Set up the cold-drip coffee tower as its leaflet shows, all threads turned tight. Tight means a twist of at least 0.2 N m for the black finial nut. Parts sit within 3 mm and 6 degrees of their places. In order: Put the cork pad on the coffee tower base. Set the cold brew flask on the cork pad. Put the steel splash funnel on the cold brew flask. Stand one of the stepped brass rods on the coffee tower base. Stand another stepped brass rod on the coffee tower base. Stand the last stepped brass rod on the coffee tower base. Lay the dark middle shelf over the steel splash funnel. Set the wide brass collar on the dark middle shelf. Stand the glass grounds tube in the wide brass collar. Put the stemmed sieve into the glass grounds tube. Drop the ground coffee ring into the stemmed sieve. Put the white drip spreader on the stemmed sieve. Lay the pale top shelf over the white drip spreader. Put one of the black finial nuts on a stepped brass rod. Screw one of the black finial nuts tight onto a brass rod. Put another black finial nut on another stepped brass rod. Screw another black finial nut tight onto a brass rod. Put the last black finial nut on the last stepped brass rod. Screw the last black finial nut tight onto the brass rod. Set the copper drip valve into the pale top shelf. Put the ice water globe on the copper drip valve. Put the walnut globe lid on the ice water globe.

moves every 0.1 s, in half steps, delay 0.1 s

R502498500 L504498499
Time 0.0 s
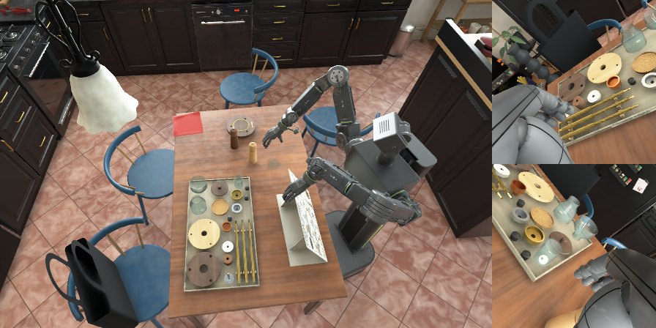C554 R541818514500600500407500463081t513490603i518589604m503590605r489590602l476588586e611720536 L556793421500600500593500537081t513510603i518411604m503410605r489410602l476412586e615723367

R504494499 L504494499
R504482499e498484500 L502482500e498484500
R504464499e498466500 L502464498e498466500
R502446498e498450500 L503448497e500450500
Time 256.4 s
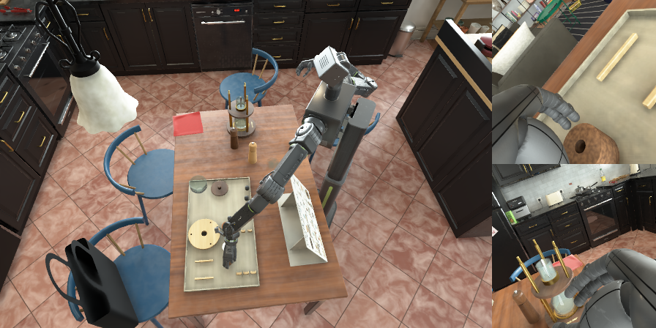C554 R585780619454550427416500554027t513520605i518559606m503559606r489560602l477561592e680787596 L479867369500600500514500599060t512497605i520425605m506425606r492467556l482467550e528765409

hold
Lt500498500i500502500m500503500
Lt500495500i500505500m500505500
hold
Lt500496500i500505500m500505500
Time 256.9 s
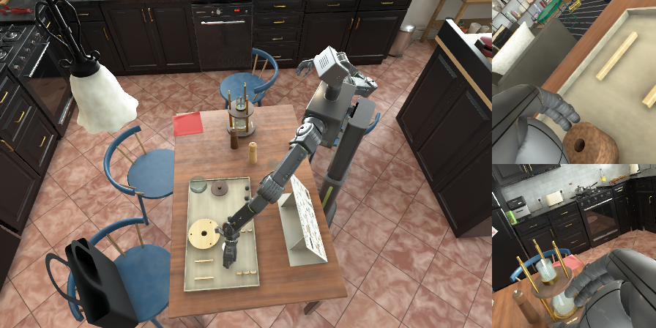C554 R585780619454550427416500554027t513520605i518559606m503559606r489560602l477561592e680787596 L479867369500600500514500599054t512495605i520428605m506428606r492467556l482467550e528766409

Lt500496500i500505500m500505500
Lt500496500i500505500m500506500
Lt500496500i500505500m500506500
Lt500496500i500505500m500506500
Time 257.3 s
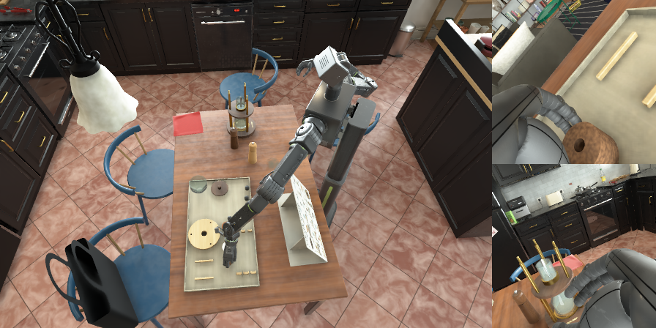C554 R585780619454550427416500554027t513520605i518559606m503559606r489560602l477561592e680787596 L479867369500600500514500599044t512490605i520433605m506434606r492467556l482467550e528766409

Lt500501500i500500499m500506500
Lt500496500i500501500m500502499l500500499
Lt501489499i500503499m500503498r500499498l500500498
Lt501482498i499507500m499505498r500500497
Li499507499m499507498l501500498
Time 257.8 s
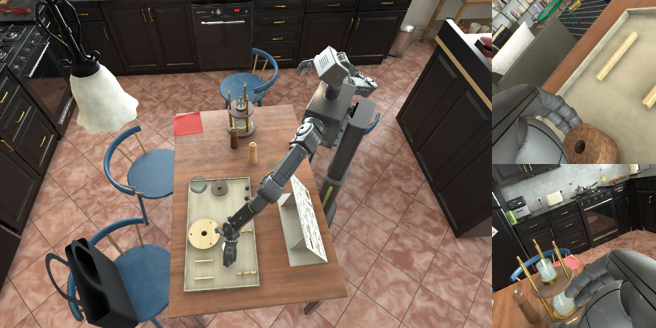C554 R585780619454550427416500554027t513520605i518559606m503559606r489560602l477561592e680787596 L479867369500600500514500599042t512490605i520435605m506437605r492466555l482467550e528766409

Li499509499m500509498r500500498l501500498
Lt501485498r500500498
Lr500500498l500500498
Lr500500498l500500498
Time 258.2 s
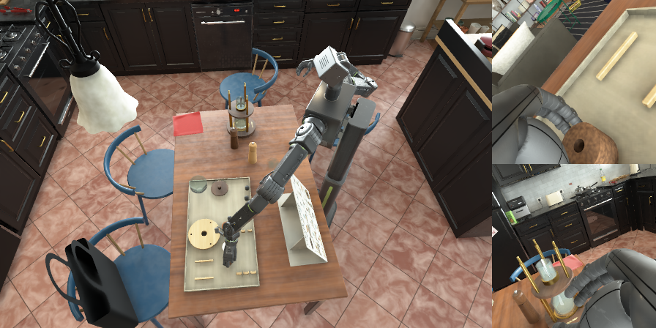C554 R585780619454550427416500554027t513520605i518559606m503559606r489560602l477561592e680787596 L479867369500600500514500599039t513488605i520436605m505437605r492466552l483467547e528766409

hold
L500494500t501484497r500500498l500500498
L500476500500502500500
L500452504500504500500
L499430514500516500500r500499498l500499499
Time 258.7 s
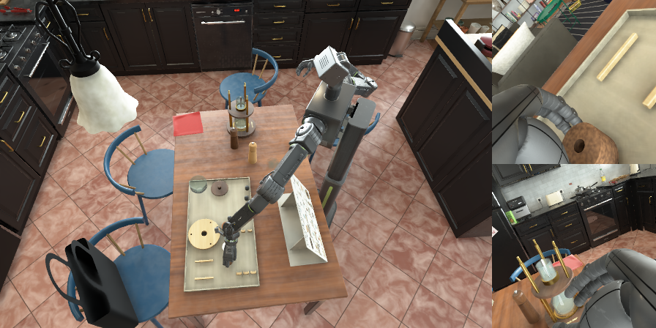C554 R585780619454550427416500554027t513520605i518559606m503559606r489560602l477561592e680787596 L479866369500600500515500599039t513488605i520436605m506437605r492467549l482467545e528765409

L495420532502528500500
L488426561502540500500
L480438588502546500500
L472448610500548500500r499499499l500499499
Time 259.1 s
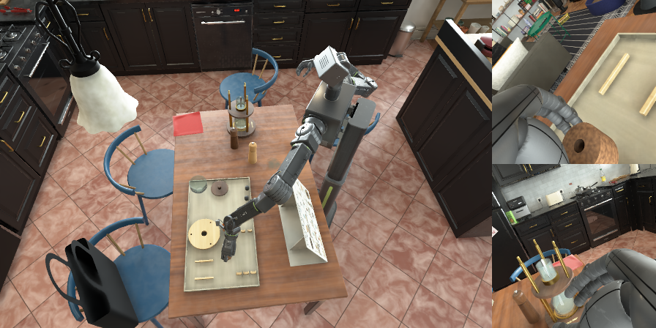C554 R585780619454550427416500554027t513520605i518559606m503559606r489560602l477561592e680787596 L478854374500600500528500596039t513488604i520436605m506437605r492466548l482466544e535755403

L469454620500548500500
L468456624500548500500
L470456624502548500500e513494493
L470456624502550500500
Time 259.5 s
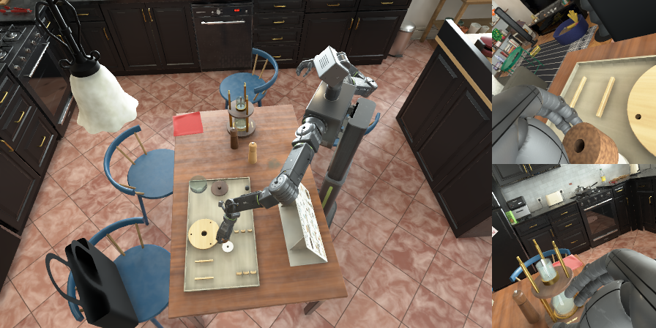C554 R585780619454550427416500554027t513520605i518559606m503559606r489560602l477561592e680787596 L473846393500600499554501584039t513488604i520436605m506437605r491465547l482465543e540750400

L470456624502550500500
L470456624502550500500
L473458622502548500500
L471458622502548500500
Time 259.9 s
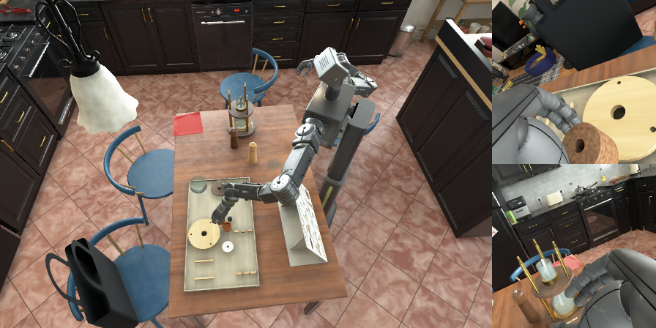C554 R585780619454550427416500554027t513520605i518559606m503559606r489560602l477561592e680788597 L468838415500600499576500565039t513488604i520436605m506437605r491465547l482465543e540750400

L471456622500548500500
L471456622500548500500
L473456622500548500500
L473456622502548500500
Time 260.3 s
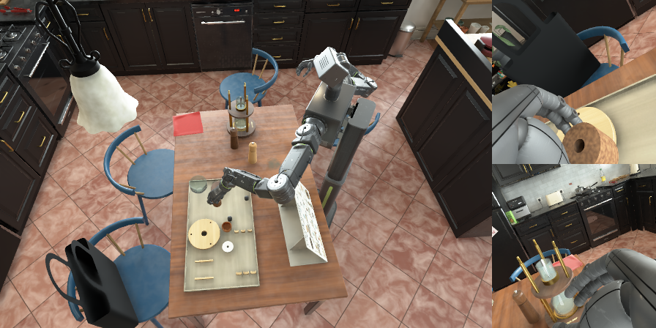C554 R585780619454550427416500554027t513520605i518559606m503559606r489560602l477561592e680788597 L463831436500600499591500541039t513488604i520436605m506437605r491465547l482465543e536752402

L473456622502548500500
L475456620502550500500e455512528
L479456621500548500500e451508532
L485456619500548500500
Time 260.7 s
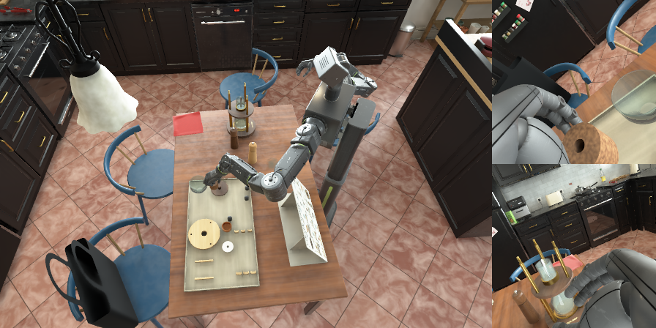C554 R585780619454550427416500554027t513520605i518559606m503559606r489560602l477561592e680787597 L458823457500600499599500512039t513488604i520436605m506437605r491465547l482465543e529755406

L491456620500548500500
L497456618502548500500
L501456619502548500500
L507456617502548500500
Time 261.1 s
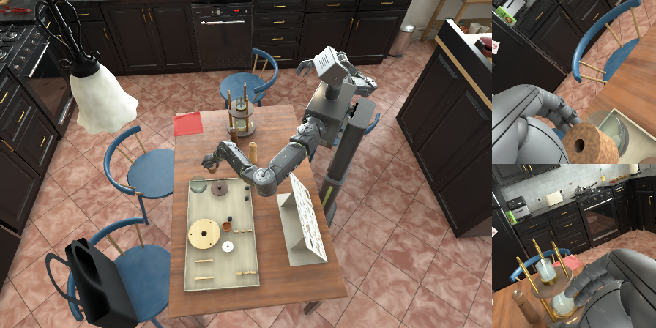C554 R585780619454550427416500554027t513520605i518559606m503559606r489560602l477561592e680787596 L456816478501600499599499483039t513488604i520436605m506437605r491465547l482465543e521756413

L513456618502548500500
L519456618502548500500
L523456619502548500500e455496556
L529456617502548500500e454490562
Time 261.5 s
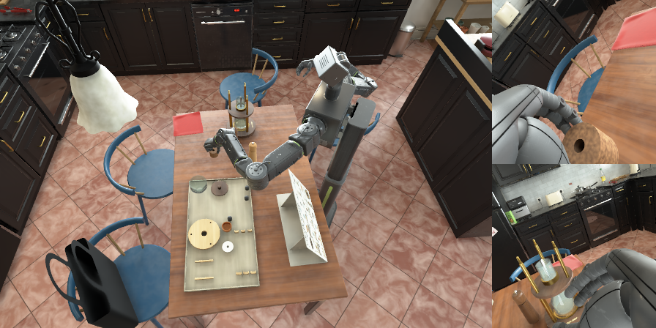C554 R585780619454550427416500554027t513520605i518559606m503559606r489560602l477561592e680787596 L458809499500600499590499456039t513488604i520436605m506437605r491465547l482465543e513758422

L535454616500548500500
L542454614500548500500
L544456615502548500500
L544456615502548500500
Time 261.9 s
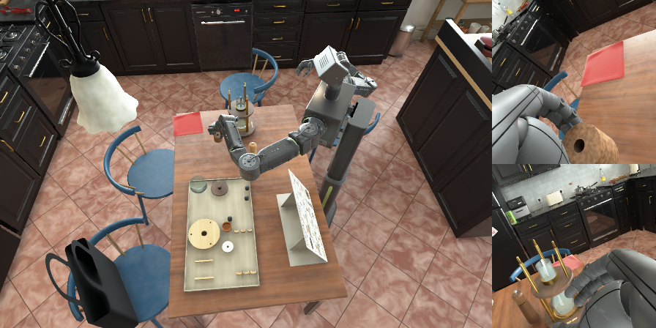C554 R585780619454550427416500554027t513520605i518559606m503559606r489560602l477561592e681787596 L464801520500600499573499432039t513488604i520436605m506437605r491465547l482465543e505756433

L543456617502548500500
L543456617500548500500e468486587
Re500502500 L543456617502548500500e471482594
L543454615502548500500
